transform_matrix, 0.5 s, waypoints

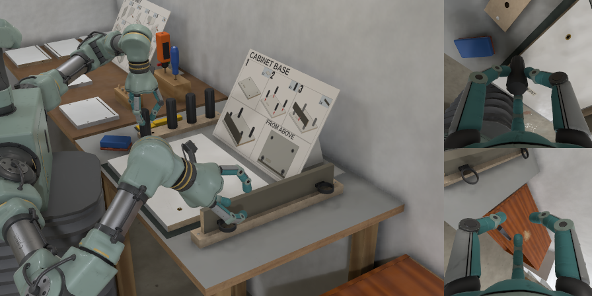R 503 -358 207, 71 28 -64, 62 -69 38, 46, tips 0 -31 147, 26 16 146, -26 15 146. L 366 276 125, 0 1 -100, 100 9 1, 27, tips 0 20 146, 20 -11 146, -19 -11 147. Base. Camera 286 -1339 858, 17 87 -47, 98 -20 -3
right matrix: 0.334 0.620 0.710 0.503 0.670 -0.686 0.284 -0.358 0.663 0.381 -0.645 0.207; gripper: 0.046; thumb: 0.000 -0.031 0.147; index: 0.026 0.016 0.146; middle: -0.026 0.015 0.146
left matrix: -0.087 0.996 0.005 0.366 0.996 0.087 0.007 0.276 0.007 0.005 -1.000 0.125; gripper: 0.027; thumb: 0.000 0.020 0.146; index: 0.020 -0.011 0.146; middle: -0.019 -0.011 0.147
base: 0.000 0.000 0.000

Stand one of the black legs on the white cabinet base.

right matrix: 0.334 0.620 0.710 0.503 0.671 -0.685 0.284 -0.360 0.663 0.382 -0.644 0.206; middle: -0.027 0.016 0.146
left matrix: -0.632 0.775 0.000 0.402 0.775 0.632 -0.001 0.068 -0.001 -0.001 -1.000 0.124; gripper: 0.012; thumb: 0.000 -0.003 0.134; index: -0.008 0.005 0.128; middle: 0.010 0.006 0.128
